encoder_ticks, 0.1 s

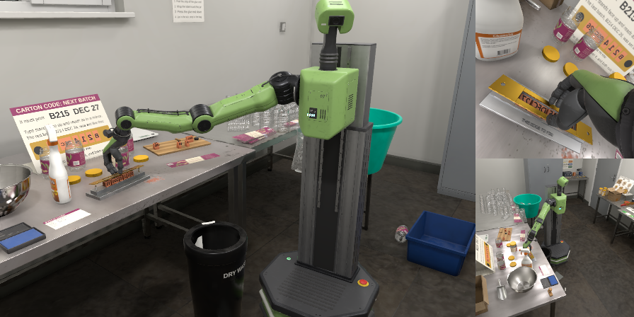R joints 58 44 37 -88 56, 530 -640 66, -1 19 -98, -4 -98 -19, 21, tips 14 29 124, 23 64 125, 6 67 125, -10 43 56. Torso joints 572. Base. Camera 1487 516 614, -80 -51 -33, -53 85 -1
2705,2547,2467,1049,2683,21,14,29,124,23,64,125,6,67,125,-10,43,56,572,0,0,2048

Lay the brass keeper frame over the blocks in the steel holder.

2700,2547,2468,1050,2685,6,16,43,120,23,59,123,5,59,122,-10,42,57,572,0,0,2048
